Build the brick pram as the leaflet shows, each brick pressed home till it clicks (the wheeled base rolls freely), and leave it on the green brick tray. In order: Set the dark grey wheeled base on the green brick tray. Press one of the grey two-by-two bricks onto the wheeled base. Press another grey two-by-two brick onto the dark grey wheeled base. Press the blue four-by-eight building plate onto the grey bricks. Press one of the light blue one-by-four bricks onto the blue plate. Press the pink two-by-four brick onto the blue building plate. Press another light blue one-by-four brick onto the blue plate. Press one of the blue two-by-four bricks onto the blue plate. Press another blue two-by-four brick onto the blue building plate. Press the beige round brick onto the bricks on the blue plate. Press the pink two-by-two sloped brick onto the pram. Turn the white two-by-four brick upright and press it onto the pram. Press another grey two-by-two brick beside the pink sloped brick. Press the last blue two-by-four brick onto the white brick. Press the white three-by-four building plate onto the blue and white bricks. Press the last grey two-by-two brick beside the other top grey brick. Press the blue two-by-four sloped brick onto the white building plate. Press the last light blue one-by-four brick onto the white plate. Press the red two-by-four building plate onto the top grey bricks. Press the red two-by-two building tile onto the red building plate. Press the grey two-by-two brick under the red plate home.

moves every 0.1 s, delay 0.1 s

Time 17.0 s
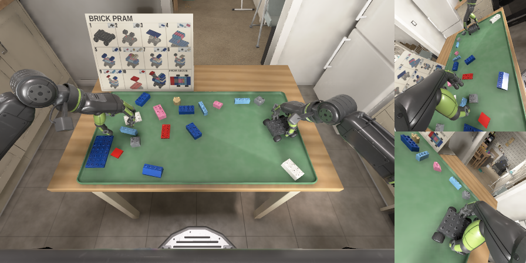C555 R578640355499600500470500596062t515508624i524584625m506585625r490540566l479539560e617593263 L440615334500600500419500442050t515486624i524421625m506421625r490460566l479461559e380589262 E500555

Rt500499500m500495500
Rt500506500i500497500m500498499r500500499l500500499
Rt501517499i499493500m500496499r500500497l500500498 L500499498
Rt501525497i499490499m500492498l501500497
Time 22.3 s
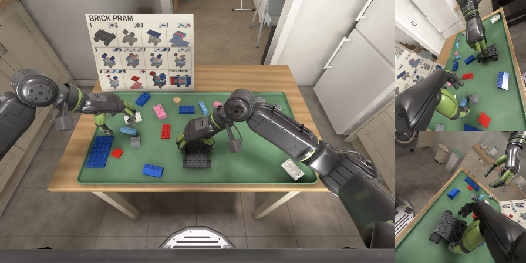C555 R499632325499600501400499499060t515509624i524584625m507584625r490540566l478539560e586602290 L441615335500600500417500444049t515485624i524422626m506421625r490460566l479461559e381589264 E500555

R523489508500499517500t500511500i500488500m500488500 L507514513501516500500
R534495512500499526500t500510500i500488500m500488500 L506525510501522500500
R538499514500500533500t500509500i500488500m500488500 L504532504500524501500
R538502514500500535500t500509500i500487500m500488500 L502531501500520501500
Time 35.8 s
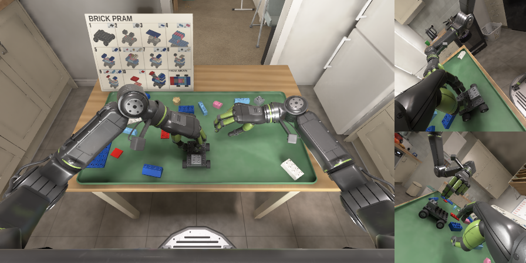C555 R526630345446584501416446500048t515516625i524578626m506578625r490540566l479539560e596604280 L491623325521598499402521498016t515470624i523439626m506439625r490460566l478461559e405607277 E500555

R530496538498511476500 L466505527501500470500t500497499i500503499m500503499
R530498538497515477500 L474514521501500472500t500491497i500505498m500505498r500499498l501500498
R531498538497519480500 L485526511501500476500t500499500i501500500m500499500r500500501l501500500
R531498537497522484500 L494527503501500483500i500498501m500498501r500500501
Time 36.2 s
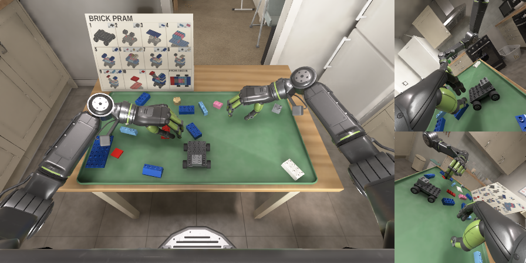C555 R540629362479598504404478519048t515515625i524578626m506578625r490540566l479539560e597593289 L480628335559580501420559498005t515463623i523443624m506443624r490460565l479461558e407613268 E500555

R530498536496524487500e497481516 L499520500501500491500i500497501l500500501
R530498536496526491500e496482515 L500511499
R530498537497528494500 L500504499500500499500
R529499535499526496500
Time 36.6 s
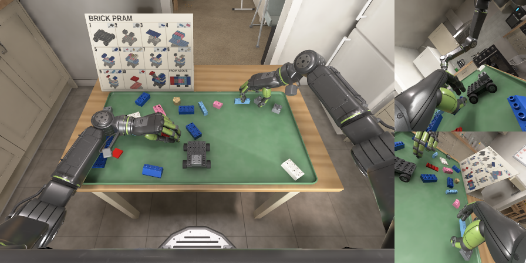C555 R555629379497600502416496554048t515515625i524578626m506578625r490540566l479539560e595585296 L479635335569572501428569499011t515466624i524440625m506440625r490460566l479461559e410616266 E500555

R527500532500522498500
R521503523500516499500
R510508512500509500500
R503508504
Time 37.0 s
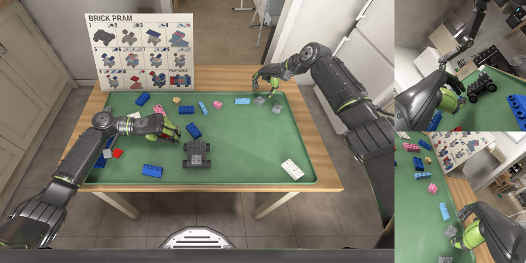C556 R565630391500600500435500576048t515515625i524578626m506578625r490540566l479539560e591582300 L479635335569572501428569499011t515466624i524440625m506440625r490460566l479461559e410616266 E500555

R500504500501501499500
hold
hold
hold
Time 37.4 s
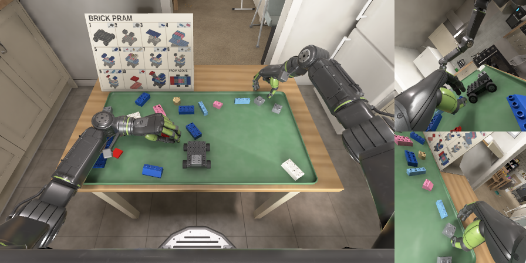C555 R566632392501600501436500577048t515515625i524578626m506578625r490540566l479539560e591583300 L479635335569572501428569499011t515466624i524440625m506440625r490460566l479461559e410616266 E500555

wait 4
R499498499
hold
R499498499
hold
hold
R499505498
R499513497
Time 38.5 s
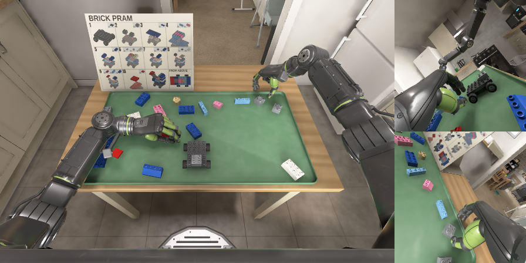C555 R565633392500600501436500577048t515515625i524578626m506578625r490540566l479539560e590583300 L479635335569572501428569499011t515466624i524440625m506440625r490460566l479461559e410616266 E500555

R500520497500501500500
R500521498
R499516498
R499509499
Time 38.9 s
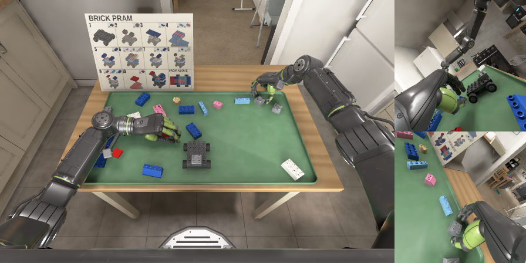C556 R565641391500600501437500577048t515515625i524578626m506578625r490540566l479539560e588586299 L479635335569572501428569499011t515466624i524440625m506440625r490460566l479461559e410616266 E500555

hold
R500500498
hold
hold
Rt500506500i500495500m500495500
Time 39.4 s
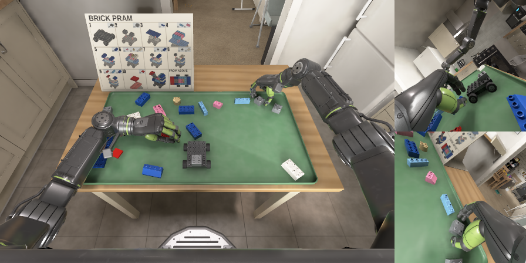C555 R565643391500600501437500577048t515515625i524578626m506578625r490540566l479539560e588587299 L479635335569572501428569499011t515466624i524440625m506440625r490460566l479461559e410616266 E500555

hold
Rt500506500i500495500m500495500
Rt500505500i500494500m500495500
Rt500504500i500495500m500495500
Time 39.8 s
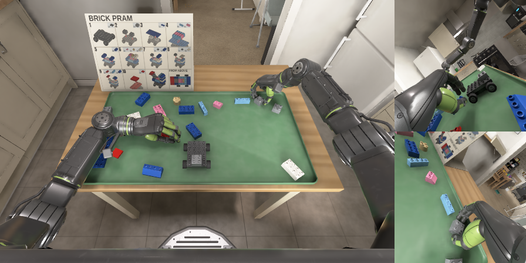C555 R565643391500600501437500577035t515522625i524572626m506572625r490540566l479539560e588587299 L479635335569572501428569499011t515466624i524440625m506440625r490460566l479461559e410616266 E500555

Rt500504500i500494500m500495500
Rt500504500i500494500m500495500
Rt500500499i500499500m500495500
Rt500508498i500497499m500497499
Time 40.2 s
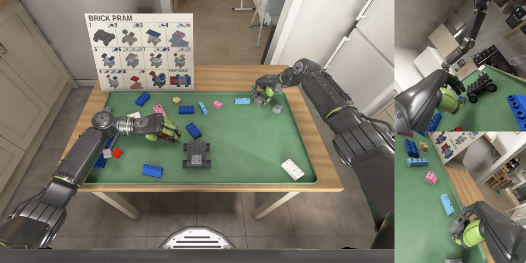C555 R565643391500600501437500577029t515523625i524567626m506567626r490540566l479539560e588587299 L479635335569572501428569499011t515466624i524440625m506440625r490460566l479461559e410616266 E500555

Rt502522494i499491497m500493497r500500497l500500498
Rt503533488i498485495m499487494l501500497
Rt504534487i498483494m499485493r500500497
R500498499i498482494m499484493r500500497l501501497
